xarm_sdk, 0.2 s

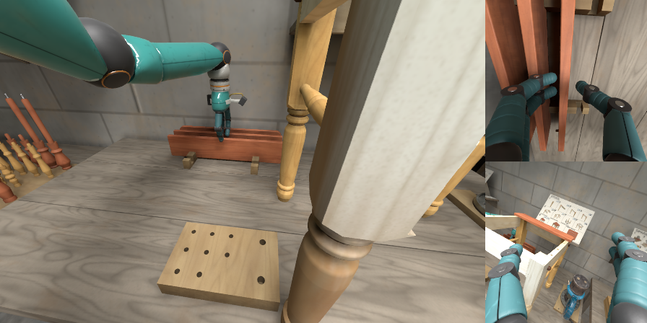R 459 -323 1267, 55 84 5, 76 -51 40, 126, tips 0 -75 146, 12 74 147, -12 74 146. L 524 530 790, 0 0 -100, -79 -61 0, 28, tips 0 23 146, 12 -22 147, -12 -22 147. Base. Head 46 32. Camera 170 64 1042, 59 61 -53, 72 -70 0
right.set_servo_cartesian([458.6, -322.6, 1267.2, 83.6, -66.1, 152.8])
right.set_gripper_position(850)
right.move_thumb(0.0, -75.0, 145.6)
right.move_index(11.5, 73.8, 146.5)
right.move_middle(-11.5, 73.9, 146.5)
left.set_servo_cartesian([523.7, 530.0, 790.0, 179.8, 0.2, -52.4])
left.set_gripper_position(186)
left.move_thumb(0.0, 23.0, 145.7)
left.move_index(11.5, -21.8, 146.7)
left.move_middle(-11.5, -21.6, 146.8)
base.move(0.0, 0.0, 0.0)
head.move(45.9, 32.1)

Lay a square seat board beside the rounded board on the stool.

right.set_servo_cartesian([458.5, -322.6, 1267.3, 83.5, -66.1, 152.8])
right.set_gripper_position(848)
right.move_thumb(0.0, -74.1, 146.2)
right.move_index(11.5, 73.8, 146.4)
right.move_middle(-11.5, 73.9, 146.3)
left.set_servo_cartesian([523.4, 530.0, 774.6, 180.1, 0.1, -52.1])
left.set_gripper_position(187)
left.move_thumb(0.0, 23.3, 145.8)
left.move_index(11.5, -22.0, 146.9)
left.move_middle(-11.5, -21.9, 146.9)
head.move(45.8, 32.0)
